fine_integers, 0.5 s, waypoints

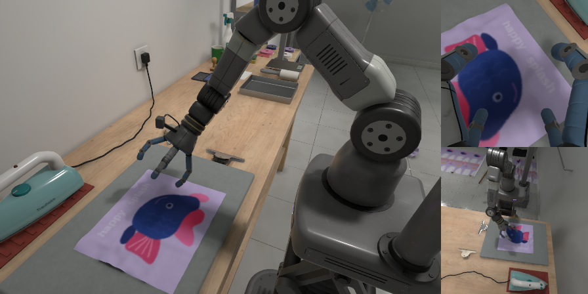R 470 92 130, 36 62 -70, 36 -78 -51, 102, tips 0 -58 123, 58 0 123, 0 58 123, -58 0 123. Camera 140 502 585, 30 -74 -60, -92 -40 3
47042,9217,12985,-24169,-3051,-6301,10242,0,-5765,12303,5775,0,12332,0,5817,12305,-5826,0,12265

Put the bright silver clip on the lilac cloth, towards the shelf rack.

40999,-10112,12418,-22373,-7715,-4446,10225,0,-5772,12299,5810,0,12327,0,5824,12280,-5791,0,12269
